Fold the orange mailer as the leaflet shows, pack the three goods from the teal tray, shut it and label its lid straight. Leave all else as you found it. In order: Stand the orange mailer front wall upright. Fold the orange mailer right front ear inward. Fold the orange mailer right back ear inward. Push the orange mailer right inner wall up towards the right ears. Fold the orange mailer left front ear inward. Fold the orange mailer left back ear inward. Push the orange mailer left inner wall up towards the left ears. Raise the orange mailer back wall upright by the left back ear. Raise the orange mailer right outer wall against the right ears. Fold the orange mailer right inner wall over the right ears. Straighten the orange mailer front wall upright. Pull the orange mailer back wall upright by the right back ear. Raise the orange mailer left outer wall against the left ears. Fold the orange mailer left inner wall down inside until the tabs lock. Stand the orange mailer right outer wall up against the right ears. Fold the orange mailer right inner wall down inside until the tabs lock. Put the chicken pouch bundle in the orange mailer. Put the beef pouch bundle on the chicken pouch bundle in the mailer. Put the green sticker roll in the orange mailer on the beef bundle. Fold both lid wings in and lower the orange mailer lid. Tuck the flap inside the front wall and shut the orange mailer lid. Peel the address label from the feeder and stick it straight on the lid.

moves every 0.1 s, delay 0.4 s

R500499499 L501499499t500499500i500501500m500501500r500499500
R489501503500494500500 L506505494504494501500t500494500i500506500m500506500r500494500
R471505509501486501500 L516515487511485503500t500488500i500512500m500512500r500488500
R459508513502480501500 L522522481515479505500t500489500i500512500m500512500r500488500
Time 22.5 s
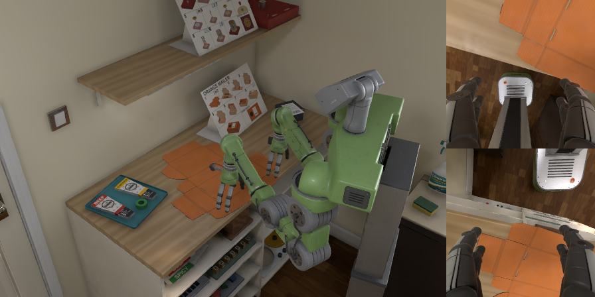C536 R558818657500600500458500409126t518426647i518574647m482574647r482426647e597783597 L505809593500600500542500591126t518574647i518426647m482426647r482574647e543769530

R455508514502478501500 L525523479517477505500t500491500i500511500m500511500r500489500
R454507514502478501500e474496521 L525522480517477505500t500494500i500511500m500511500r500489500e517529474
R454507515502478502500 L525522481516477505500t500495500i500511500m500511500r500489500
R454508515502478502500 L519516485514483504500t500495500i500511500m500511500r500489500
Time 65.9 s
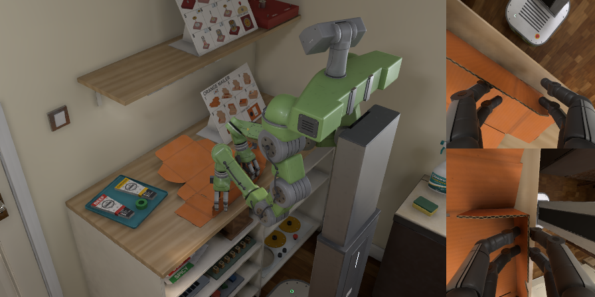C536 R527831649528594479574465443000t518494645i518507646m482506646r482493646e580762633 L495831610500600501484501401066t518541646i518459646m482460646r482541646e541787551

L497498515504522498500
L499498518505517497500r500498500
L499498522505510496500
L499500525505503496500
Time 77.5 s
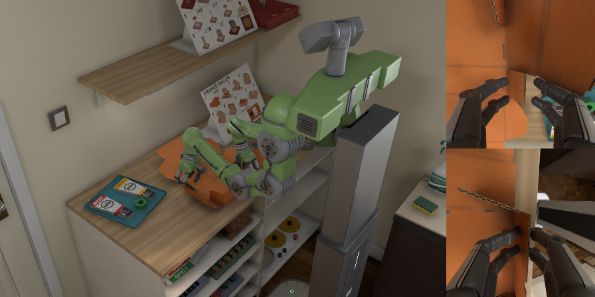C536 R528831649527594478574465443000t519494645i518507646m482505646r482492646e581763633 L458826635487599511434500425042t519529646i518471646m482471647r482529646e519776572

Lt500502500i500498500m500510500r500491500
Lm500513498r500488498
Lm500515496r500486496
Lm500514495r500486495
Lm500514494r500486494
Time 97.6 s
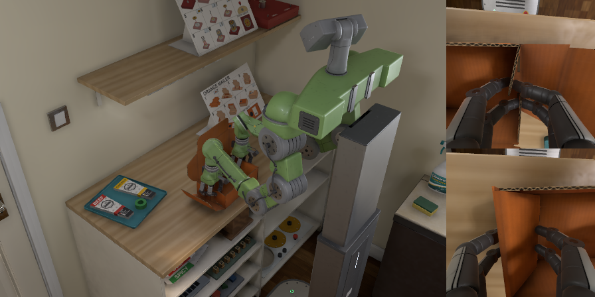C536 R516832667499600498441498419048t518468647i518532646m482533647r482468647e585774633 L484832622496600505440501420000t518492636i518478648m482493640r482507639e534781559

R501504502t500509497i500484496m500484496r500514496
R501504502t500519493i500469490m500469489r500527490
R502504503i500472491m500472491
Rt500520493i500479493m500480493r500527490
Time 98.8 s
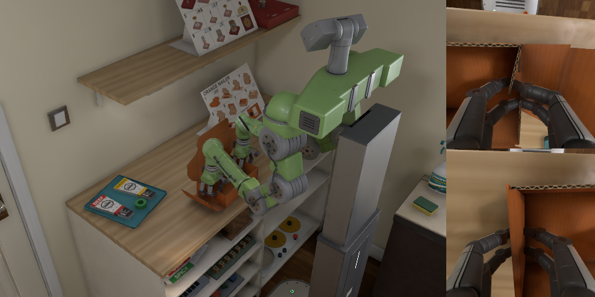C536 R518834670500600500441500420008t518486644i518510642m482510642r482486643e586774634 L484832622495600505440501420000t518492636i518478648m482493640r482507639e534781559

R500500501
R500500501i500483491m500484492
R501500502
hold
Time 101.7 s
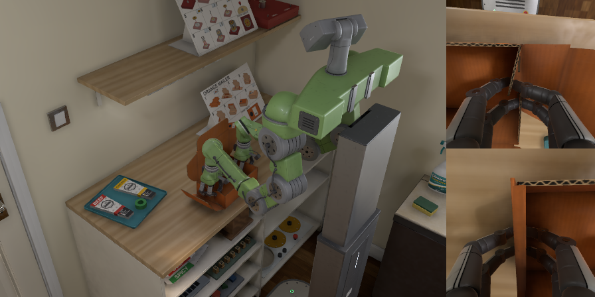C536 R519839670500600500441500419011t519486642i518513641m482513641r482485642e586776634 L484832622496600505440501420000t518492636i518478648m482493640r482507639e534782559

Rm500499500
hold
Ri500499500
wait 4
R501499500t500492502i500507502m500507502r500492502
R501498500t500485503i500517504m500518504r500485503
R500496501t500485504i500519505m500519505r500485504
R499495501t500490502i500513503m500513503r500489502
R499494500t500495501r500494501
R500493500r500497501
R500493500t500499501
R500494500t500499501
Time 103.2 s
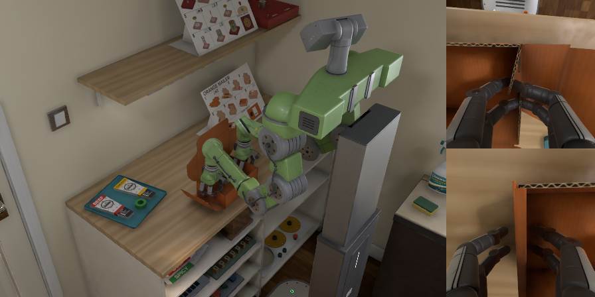C536 R519837671500600500441500419045t519470646i518531646m482531646r482470646e587775634 L484832622496600505440501420000t518492636i518478648m482493640r482507639e534781559

R500496500
Ri500501501
hold
hold
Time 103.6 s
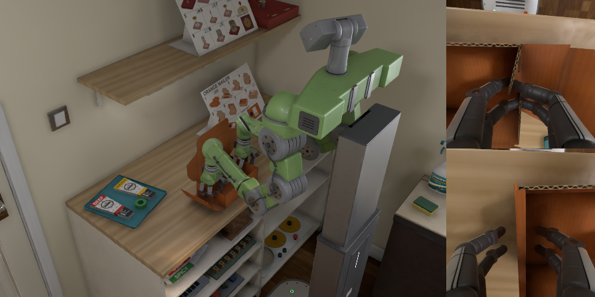C536 R519835671500600500441500419049t519467647i518532646m482532646r482467647e587775634 L484832622496600505440501420000t518492636i518478648m482493640r482507639e534781559

R499493500t500505500i500495500m500496501r500505500
R499486501
R500482501t500506500i500494500m500495500r500505500
R500483500t500506500i500494500m500494500r500505500
R500482500t500506500i500494500m500494500r500505500
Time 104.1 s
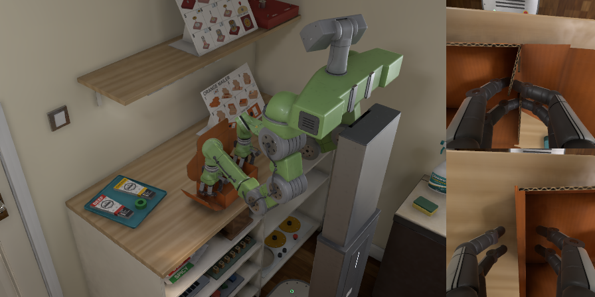C536 R519834671500600500441500419050t519467647i518533647m482532646r482468647e587774634 L484832622496600505440501420000t518492636i518478648m482493640r482507639e534781559

R500482500500500499500t500506500i500494500m500495500r500505500
R500484500t500506500i500494500m500494500r500505500
R499485500502500498500t500506500i500494500m500494500r500505500
R499489500503500497500t500506500i500494500m500494500r500505500
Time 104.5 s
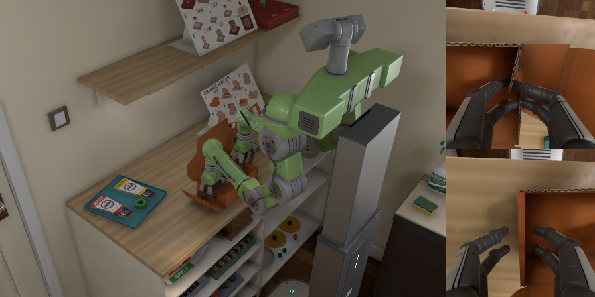C536 R519827671499600500441500419035t519475647i518526647m482526647r482474647e586772634 L484832622496600505440501420000t518492636i518478648m482493640r482507639e534781559

R499494500504500497500t500506500i500494500m500494500r500505500
R499497499504500497500t500506500i500494500m500494500r500505500
R499499499504500496500t500506500i500494500m500494500r500505500
R499500500504500496500t500506500i500494500m500494500r500505500
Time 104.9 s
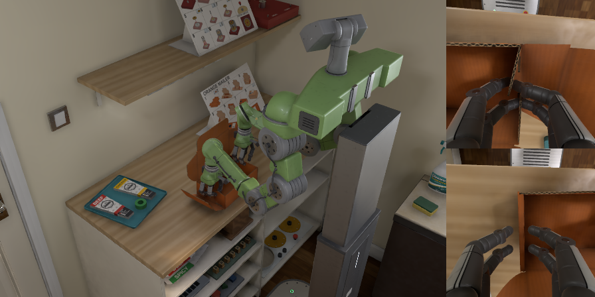C536 R519820671501600502441502419020t519483647i518519647m482519647r482480647e585769634 L484832622496600505440501420000t518492636i518478648m482493640r482507639e534781559

R499500500504500497500t500506500i500494500m500494500r500505500
R499500500505500496500t500505500i500494500m500494500r500505500
R499501500505500496500i500495500m500494500r500505500
R499502499504500497500i500496499r500506499e498496498 Le500503500
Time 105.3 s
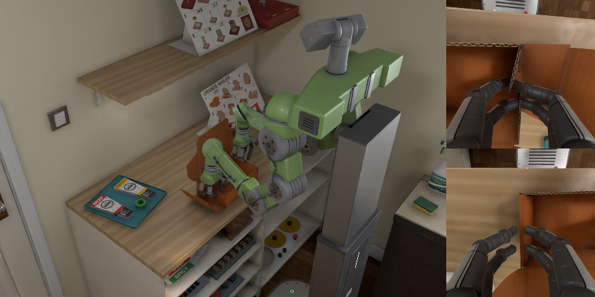C536 R519819671506600508441510420006t519490647i518512647m482512647r482485647e584768633 L484832622496600505440501420000t518492636i518478648m482493640r482507639e534781559

R500503500r500506500
R500504500t500504498i500493497m500495498r500504498
R500505501r500503498
R500508500t500507498i500491497m500494497r500505497
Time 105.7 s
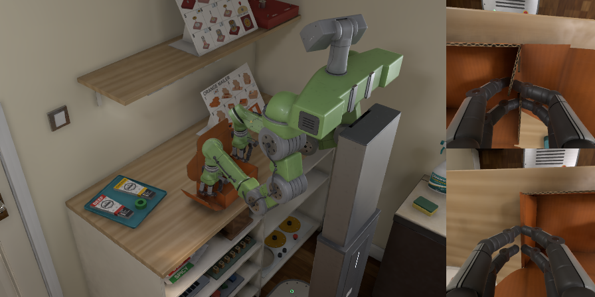C536 R519819671511598514442518421000t519494648i518508648m482506647r482491647e582767632 L484832622496600505440501420000t518492636i518478648m482493640r482507639e534782559

R500511500
R500514501t500506497i500494498
R501517501
R502518502m500498499r500506497
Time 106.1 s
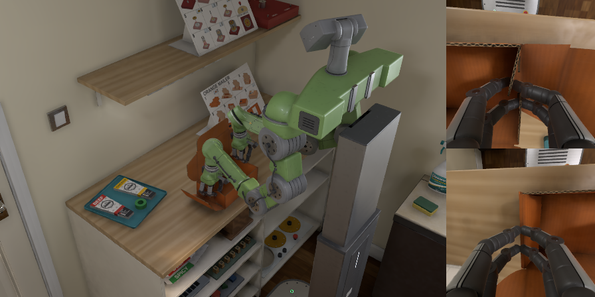C536 R519819671511598516442519421000t519494647i518506647m482504646r482491647e582767632 L484832622495600505440501420000t518492636i518478648m482493640r482507639e533782560

R502519503t500510496i500493498m500495499r500510496
R503519503m500496499r500511495
R503519504
hold
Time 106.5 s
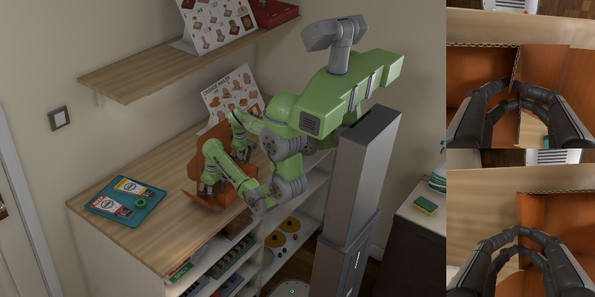C536 R519821670511598515442519421000t519492648i518503644m482501644r482489647e582768632 L484832621495600505440501420000t518492636i518478648m482493640r482507639e533782560

R503518504499500500500t500512496r500512496
R503514504495500503500
R504510505492499506500
R504509504490500508500r500512495
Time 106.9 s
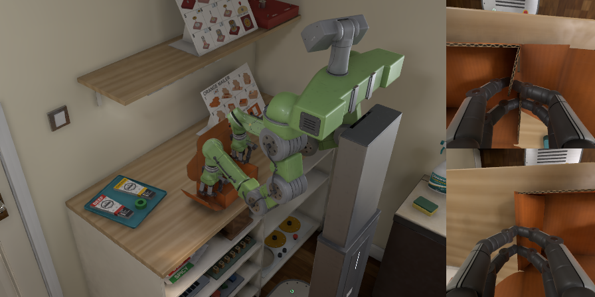C536 R518821670511598515442519421000t519492648i518502644m482499643r482489647e582768632 L484832621495600505440501420000t518492636i518478648m482493640r482507639e533782560

R503510504490500508500t500512495i500492498m500495499r500513495
R502510502493500505500i500490497m500493498r500514494
Rt500513494i500489496m500492497r500515493
Rt500514494i500487495m500490496r500516493
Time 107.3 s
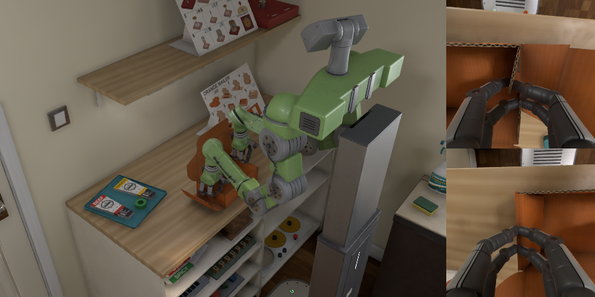C536 R519821670506600508441510420000t519493648i518503645m482500644r482489648e584769634 L484832621495600505440501420000t518492636i518478648m482493640r482507639e533782560

Rt500515493i500486494m500489495r500518492
Rt500500498i500505501m500508502r500498499
Rt500492499i500507500m500507500r500496499
Ri500508501m500508501r500496499
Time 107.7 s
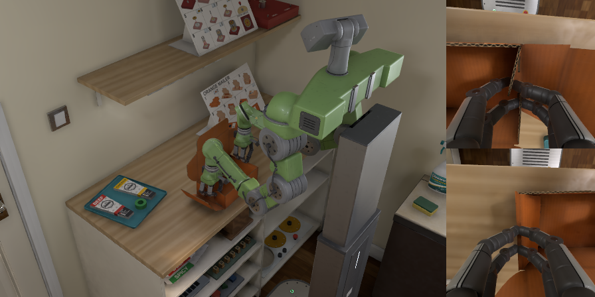C536 R519821671500600500441500419000t519493648i518503645m482500644r482490648e585769634 L484832622495600505440501420000t518492636i518478648m482493640r482507639e533782560

Ri500510502m500509501
Ri500513504m500512504
Ri500514505m500514506
R500507500i500514505m500514506
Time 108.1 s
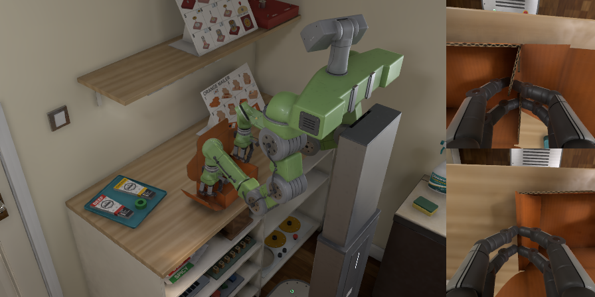C536 R519821671500600500441500420001t519487647i518504642m482501642r482487647e586770634 L484832622495600505440501420000t518492636i518478648m482493640r482507639e533782560

Ri500514505m500514506
Ri500514505
hold
hold
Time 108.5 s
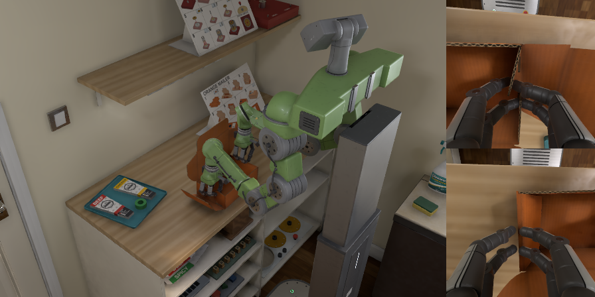C536 R520821671500600500441500420006t519485647i518507642m482504641r482485647e586770634 L484832622495600505440501420000t518492636i518478648m482493640r482507639e533782560

R498506498
R498504497
hold
R497504496i500514505m500514505
R498506496i500514505
R498507497i500515504m500514505
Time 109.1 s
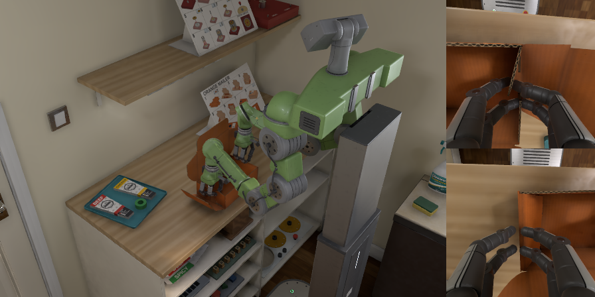C536 R520821671500600500441500420007t519485647i518508642m482505642r482485647e586770634 L484832622495600505440501420000t518492636i518478648m482493640r482507639e533782560

R499506498i500507501m500514505
Ri500501500
Ri500498500m500514506
Rm500514506
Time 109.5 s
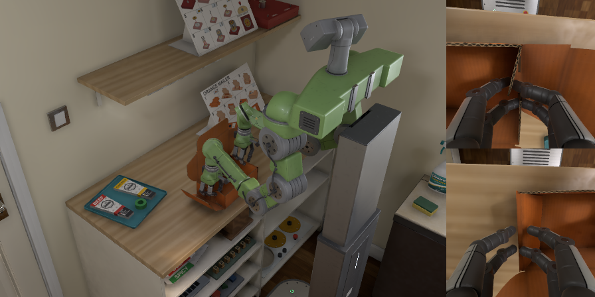C536 R519821671500600501441500420021t519485647i518522647m482504640r482485647e586770634 L484832622495600505440501420000t518492636i518478648m482493640r482507639e533782560

R500505499500500500500i500498500
R500504498503500505500
R501503497507499510500
R501502497509499512500
R501500498509500512500m500515504
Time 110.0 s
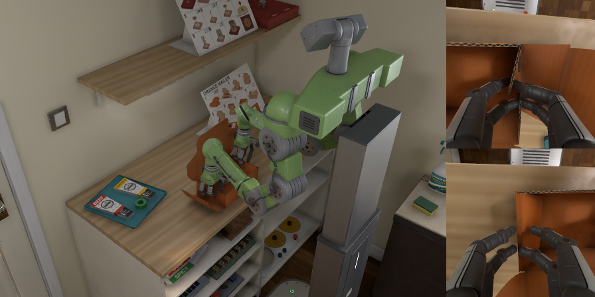C536 R519822671499600501441500420021t519485647i518522647m482504640r482485647e586770634 L484832622495600505440501420000t518492636i518478648m482493640r482507639e533782560

R501499498506500508500m500508502
R500499499t499501499m500503501
Rm500498500
Rt499502498
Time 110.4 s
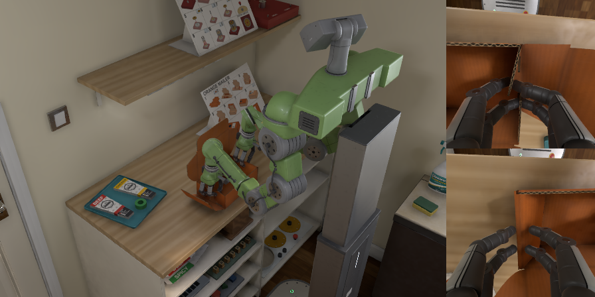C536 R519822670486598511441500419021t519485647i518522647m482517646r482485647e596775628 L484832622496600505440501420000t518492636i518478648m482493640r482507639e533782559

Rt500503498
hold
R499501500t501503500
R499507501498500497500
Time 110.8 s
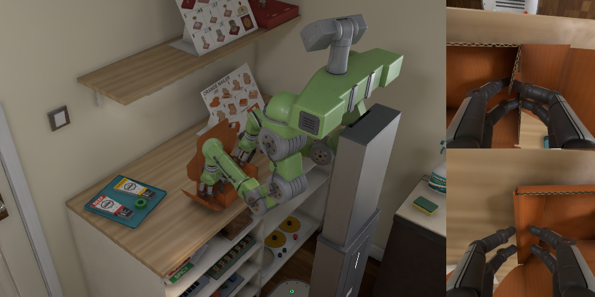C536 R519822670481597514441500419021t518485647i518522647m482522647r482485647e598776627 L484832622496600505440501420000t518492636i518478648m482493640r482507639e533782559

R499512501495500494500t501503501
R499515502494500492500t501502501
R499516502494500492500t500500501i500499499
R499517502494500492500t499499501i500498499
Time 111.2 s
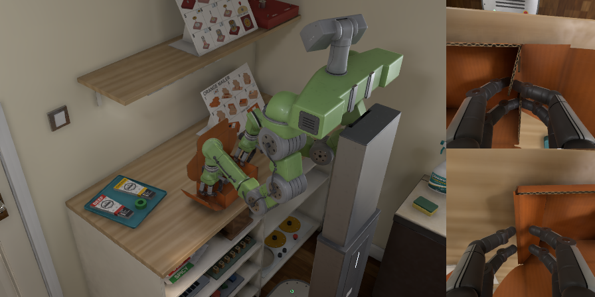C536 R519822670481597514441500419020t518486646i518522647m482521647r482485647e597776627 L484832622495600505440501420000t518492636i518478648m482493640r482507639e533782560

R499516502495501493500t499497500i500497499
R499514501496500494500t499498499i500496499m500500499
R500512501497500496500
R500510501498500498500t500501499m500499499
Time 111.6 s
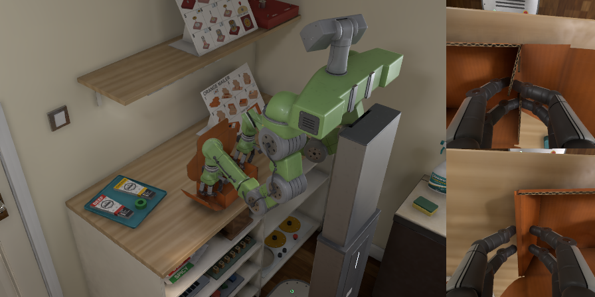C536 R519828670492600505441500419020t519487648i518522647m482521647r482485647e590774631 L484832622495600505440501420000t518492636i518478648m482493640r482507639e533782560

R500508501i500497501
Ri500498501
Ri500499502m500500501
Ri500500501
